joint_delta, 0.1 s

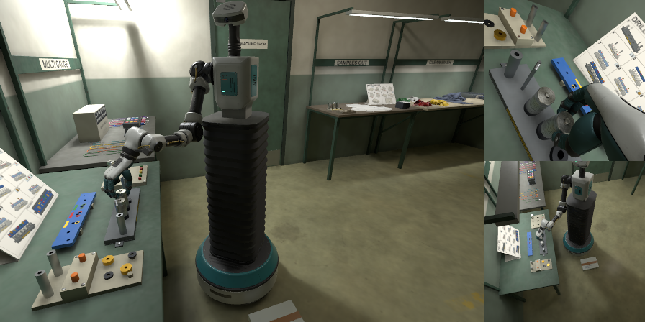R joints 32 -6 70 -20 -68 25, 616 -224 92, 1 0 -100, 93 -37 1, 27, tips 15 25 124, 24 67 125, 5 66 126, -10 42 56, -22 42 51. Torso joints 460. Base. Camera 1219 489 555, -87 -32 -38, -35 94 0

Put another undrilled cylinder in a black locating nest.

R498502492500509503485t503534486i497482494m500483493r500499501l500500500 B500500500
